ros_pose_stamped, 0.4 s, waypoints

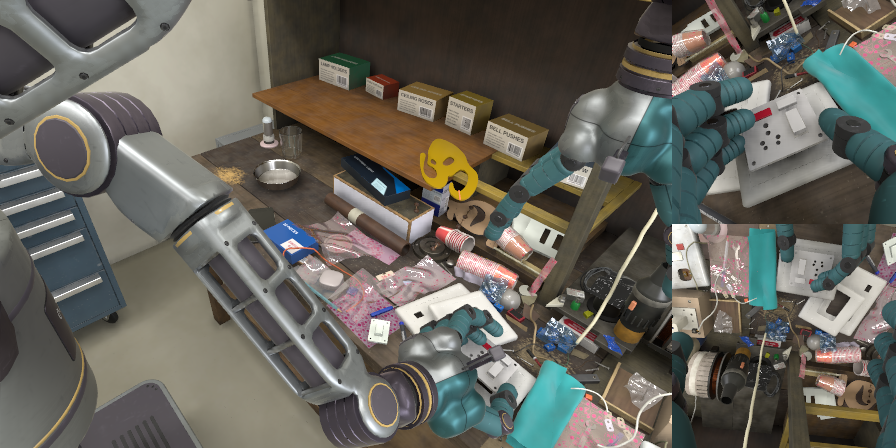R 788 -611 1122, 0 0 -100, -17 99 0, 202, tips 0 -119 232, 37 116 235, 0 116 235, -37 116 235. L 719 -568 856, 88 -7 -47, -28 -87 -40, 71, tips 0 54 232, 37 -45 234, 0 -45 234, -37 -59 235. Camera 202 -737 1522, 53 60 -61, 75 -66 1
right_pose: {position: {x: 0.7881, y: -0.6112, z: 1.1216}, orientation: {x: -0.086, y: 0.996, z: -0.001, w: 0.001}}
right_gripper: {position: 0.2017}
right_thumb: {thumb_x: 0.0000, thumb_y: -0.1191, thumb_z: 0.2321}
right_index: {index_x: 0.0368, index_y: 0.1164, index_z: 0.2347}
right_middle: {middle_x: 0.0000, middle_y: 0.1164, middle_z: 0.2347}
right_ring: {ring_x: -0.0368, ring_y: 0.1164, ring_z: 0.2347}
left_pose: {position: {x: 0.7188, y: -0.5678, z: 0.8563}, orientation: {x: -0.826, y: 0.230, z: -0.505, w: 0.099}}
left_gripper: {position: 0.0711}
left_thumb: {thumb_x: 0.0000, thumb_y: 0.0542, thumb_z: 0.2318}
left_index: {index_x: 0.0368, index_y: -0.0453, index_z: 0.2339}
left_middle: {middle_x: 0.0000, middle_y: -0.0452, middle_z: 0.2339}
left_ring: {ring_x: -0.0368, ring_y: -0.0588, ring_z: 0.2353}

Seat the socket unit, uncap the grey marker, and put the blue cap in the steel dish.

right_pose: {position: {x: 0.7877, y: -0.6113, z: 1.1213}, orientation: {x: -0.085, y: 0.996, z: -0.001, w: 0.001}}
right_thumb: {thumb_x: 0.0000, thumb_y: -0.1190, thumb_z: 0.2321}
right_index: {index_x: 0.0368, index_y: 0.1163, index_z: 0.2347}
right_middle: {middle_x: 0.0000, middle_y: 0.1163, middle_z: 0.2347}
right_ring: {ring_x: -0.0368, ring_y: 0.1163, ring_z: 0.2347}
left_pose: {position: {x: 0.7203, y: -0.5700, z: 0.8476}, orientation: {x: -0.826, y: 0.233, z: -0.504, w: 0.100}}
left_gripper: {position: 0.0568}
left_thumb: {thumb_x: 0.0000, thumb_y: 0.0437, thumb_z: 0.2303}
left_index: {index_x: 0.0369, index_y: -0.0459, index_z: 0.2339}
left_middle: {middle_x: 0.0000, middle_y: -0.0458, middle_z: 0.2339}
left_ring: {ring_x: -0.0369, ring_y: -0.0423, ring_z: 0.2331}
